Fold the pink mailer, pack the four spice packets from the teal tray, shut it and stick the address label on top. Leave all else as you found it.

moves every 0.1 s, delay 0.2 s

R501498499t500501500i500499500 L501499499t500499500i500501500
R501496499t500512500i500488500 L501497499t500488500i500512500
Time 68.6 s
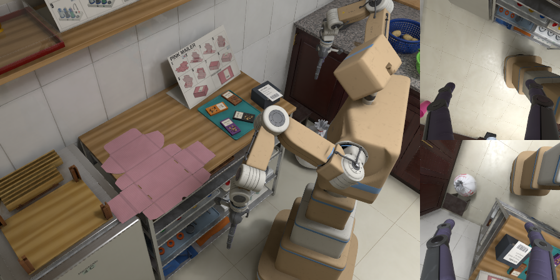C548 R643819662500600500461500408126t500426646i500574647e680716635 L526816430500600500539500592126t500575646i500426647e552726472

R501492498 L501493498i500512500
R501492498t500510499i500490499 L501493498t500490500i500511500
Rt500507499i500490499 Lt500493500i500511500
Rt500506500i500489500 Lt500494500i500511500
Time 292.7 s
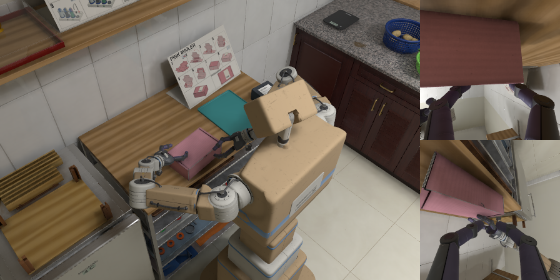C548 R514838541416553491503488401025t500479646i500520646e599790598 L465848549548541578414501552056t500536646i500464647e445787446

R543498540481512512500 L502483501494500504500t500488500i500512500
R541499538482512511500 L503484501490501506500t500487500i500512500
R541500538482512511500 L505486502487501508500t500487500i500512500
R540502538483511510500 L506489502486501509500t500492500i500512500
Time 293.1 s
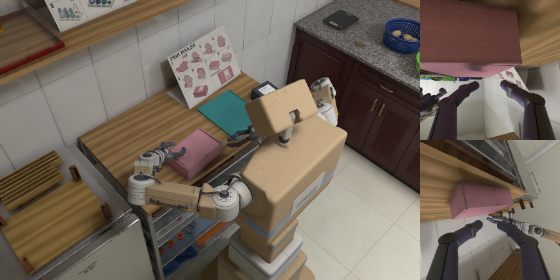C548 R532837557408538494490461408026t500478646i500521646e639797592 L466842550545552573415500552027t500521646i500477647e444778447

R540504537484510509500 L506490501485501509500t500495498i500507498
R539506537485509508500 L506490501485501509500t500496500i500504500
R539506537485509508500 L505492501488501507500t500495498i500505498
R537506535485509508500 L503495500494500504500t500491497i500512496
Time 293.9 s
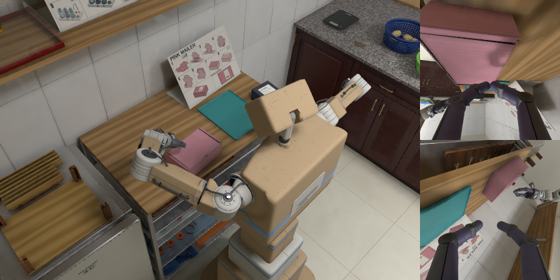C548 R564842589402516508483423439026t500478646i500521646e662783582 L469838550536573558415500553000t500508644i500493644e449762457

R537506536485509508500
R537506535485509508500
R536505535486509508500
R534505535486510508500
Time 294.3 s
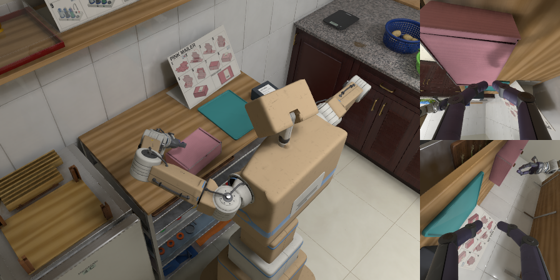C548 R578845603402509515485411457026t500478646i500521646e662786581 L469838550536573558415500553007t500512646i500489647e449762457

R531506535486510507500
R527506535486509507500
R523507535487508507500
R520507535488509507500
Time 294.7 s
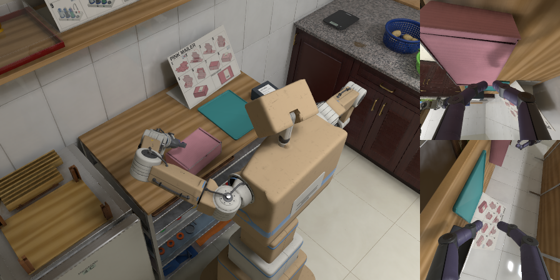C548 R591848619403504525490403478026t500478646i500521646e659795581 L469838550536573558415500553007t500513646i500488647e449762457

R519508535488509507500 L500499498
R516508535488509507500e490540482
R513507527490508505500e490532486
R508503514
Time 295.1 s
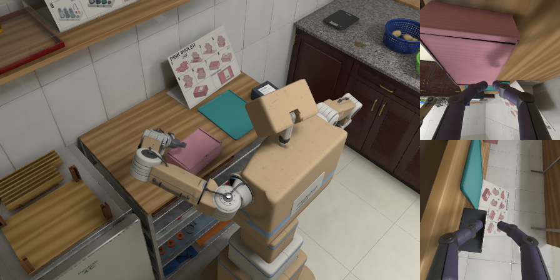C548 R600852635406501535499400498026t500478646i500521646e656811575 L469838550536573558415500553007t500513646i500488647e449762457

R503500504499503501500
hold
hold
hold
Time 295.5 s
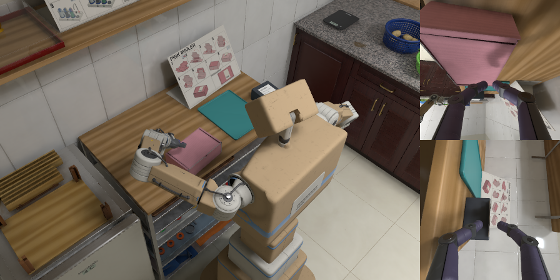C548 R601852637407500538500400500026t500478646i500521646e655815573 L469838550536573558415500553007t500513646i500488647e449762457

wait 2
R499497498 L499498498
hold
R499497498
hold
